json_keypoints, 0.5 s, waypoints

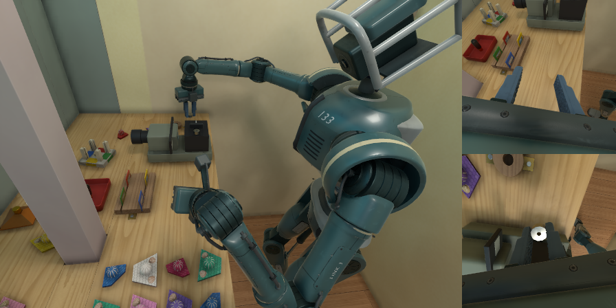R 564 -322 1045, 1 -2 -100, -80 -60 1, 22. L 430 202 1114, 45 -71 -54, -89 -35 -28, 50. Base. Camera 310 608 1547, 5 -80 -60, -99 -12 7
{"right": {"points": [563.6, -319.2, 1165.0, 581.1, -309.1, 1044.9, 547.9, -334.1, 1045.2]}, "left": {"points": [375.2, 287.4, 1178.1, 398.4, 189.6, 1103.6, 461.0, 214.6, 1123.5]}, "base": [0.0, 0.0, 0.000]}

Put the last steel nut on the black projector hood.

{"right": {"points": [542.8, -285.6, 1202.4, 545.0, -270.9, 1082.1, 542.3, -304.3, 1082.7]}, "left": {"points": [375.0, 287.3, 1179.1, 398.3, 189.6, 1104.6, 460.9, 214.5, 1124.6]}, "base": [0.1, 0.1, 0.000]}
